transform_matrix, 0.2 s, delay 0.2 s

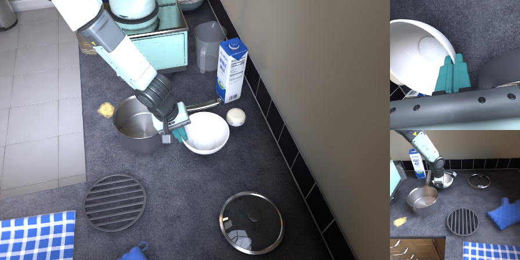R 398 37 80, 0 30 -95, -1 -95 -30, 4. Camera 975 -74 884, -58 15 -80, 24 97 1
matrix: 1.000 -0.006 -0.001 0.398 -0.006 -0.954 0.300 0.037 -0.003 -0.300 -0.954 0.080; gripper: 0.004

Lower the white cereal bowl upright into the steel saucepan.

matrix: 0.997 -0.068 0.024 0.371 -0.072 -0.948 0.309 -0.005 0.002 -0.310 -0.951 0.152; gripper: 0.000
